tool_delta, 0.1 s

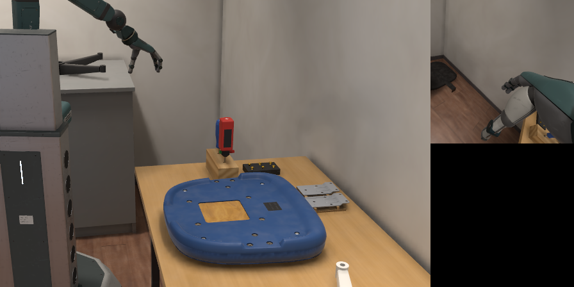R -268 488 2182, -5 99 15, 92 -1 38, 94, tips 15 -8 124, 21 101 125, 4 101 125. Base. Camera 787, 1 34 94, 100 -3 0

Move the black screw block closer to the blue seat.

R499500500500500500501t500500500i500500500m500500500 B544498427
